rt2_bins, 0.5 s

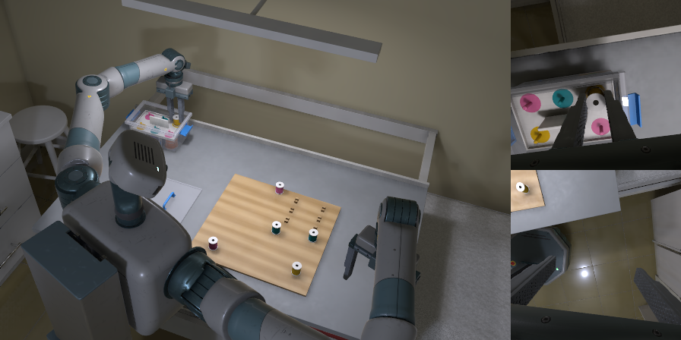R 334 -502 363, 0 0 -100, 0 -100 0, 128. L 701 546 91, 0 0 -100, 34 -94 0, 28. Base. Camera -430 -724 1431, 57 44 -69, 64 -77 4

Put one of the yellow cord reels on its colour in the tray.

0 128 128 128 128 128 128 0 128 128 128 128 128 128 169 128 128 128
